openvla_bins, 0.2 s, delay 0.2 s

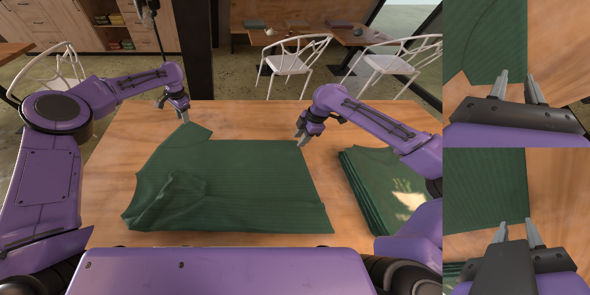R 333 -34 627, 0 58 81, 0 -81 58, 39. L -178 -137 692, 0 59 81, -69 -58 43, 37. Base. Head 0 54. Camera 542, 0 -58 -81

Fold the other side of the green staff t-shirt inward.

128 130 134 128 128 128 106 129 130 136 127 119 116 99 128 128 128 128 128
